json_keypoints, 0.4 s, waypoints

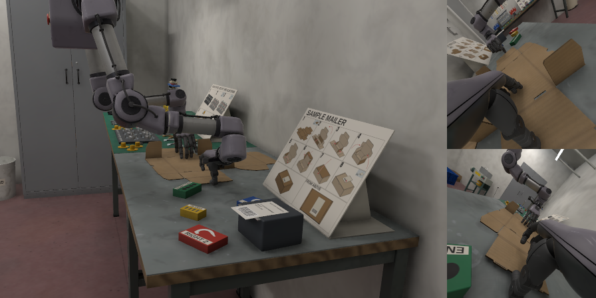R 387 -246 20, -1 41 -91, -2 91 41, 36, tips 15 11 113, 24 80 112, 5 44 75, -11 40 66, -27 38 60. L 389 122 15, 1 -3 -100, 0 100 -3, 96, tips 15 11 123, 26 -106 124, 5 -106 125, -16 -107 122, -39 -101 104. Base. Camera -48 -1474 420, 36 91 -23, 93 -36 3
{"right": {"points": [388.4, -294.8, 130.1, 388.0, -271.7, 9.0, 387.0, -220.4, 31.8], "thumb": [14.6, 10.5, 112.5], "index": [23.8, 79.7, 112.0], "middle": [5.0, 43.6, 74.6], "ring": [-11.3, 40.0, 66.3], "little": [-27.0, 37.6, 59.7]}, "left": {"points": [388.5, 125.2, 135.3, 389.3, 179.8, 13.7, 389.5, 63.9, 17.0], "thumb": [15.5, 10.6, 122.6], "index": [26.0, -105.8, 124.3], "middle": [5.0, -106.1, 125.4], "ring": [-16.1, -106.5, 121.8], "little": [-39.4, -100.7, 103.9]}, "base": [0.0, 0.0, 0.000]}

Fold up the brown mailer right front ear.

{"right": {"points": [387.7, -280.3, 160.9, 387.0, -248.3, 43.4, 386.1, -210.5, 61.1], "thumb": [14.6, 16.7, 110.7], "index": [23.7, 79.7, 112.0], "middle": [5.0, 43.5, 74.3], "ring": [-11.3, 40.0, 66.6], "little": [-27.0, 37.7, 59.9]}, "left": {"points": [385.8, 125.3, 124.0, 385.0, 176.9, 3.4, 386.5, 70.8, 4.7], "thumb": [17.7, 7.9, 123.5], "index": [25.9, -105.8, 124.5], "middle": [5.0, -102.1, 127.4], "ring": [-16.1, -105.9, 121.7], "little": [-39.5, -101.5, 103.7]}, "base": [-0.3, 0.1, 0.000]}
